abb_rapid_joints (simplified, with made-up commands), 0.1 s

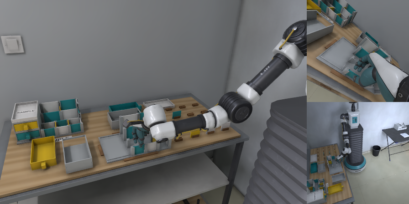R joints 35 4 49 -36 -81 89, 553 -377 84, 2 -3 -100, 7 -100 3, 17, tips 15 31 124, 24 63 126, 6 63 125, -10 40 65, -22 39 57. Torso joints 438. Base. Camera 797 409 692, -32 -84 -44, -94 35 3
MoveAbsJ [35.3,3.7,49.1,-36.3,-80.9,89.2], v10, fine, tool0;
g_MoveTo 16.8;
Set_thumb [14.6,31.0,124.3];
Set_index [24.1,62.8,125.5];
Set_middle [5.8,62.9,125.4];
Set_ring [-10.0,40.3,65.0];
Set_little [-21.8,39.1,56.8];
Set_torso [437.8];
Set_base [0.0,0.0,0.0];

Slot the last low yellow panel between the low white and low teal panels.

MoveAbsJ [31.2,3.8,59.1,-35.6,-85.9,85.9], v400, fine, tool0;
g_MoveTo 16.6;
Set_thumb [14.7,31.0,123.7];
Set_index [23.2,63.4,125.9];
Set_middle [5.8,62.8,125.5];
Set_ring [-10.1,40.1,65.7];
Set_little [-20.8,39.1,58.1];
Set_base [0.0,-0.1,0.0];
